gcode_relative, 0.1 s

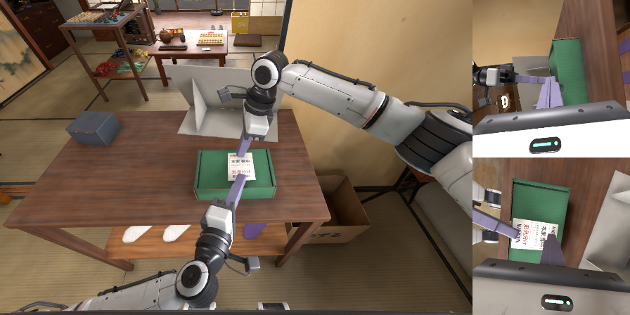R 527 -14 848, 2 21 -98, 100 4 3, 0. L 431 -13 842, 94 -31 -15, -15 0 -99, 0. Base. Head 0 50. Camera 147 0 1276, 64 0 -77, 0 -100 0

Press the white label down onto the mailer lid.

T1 G91 G1 X-0.1 Y-0.2 Z-2.8 A0.0 B0.0 C0.0 S0.2
T2 G91 G1 X0.3 Y-0.2 Z0.5 A0.0 B0.0 C0.0 S9.3
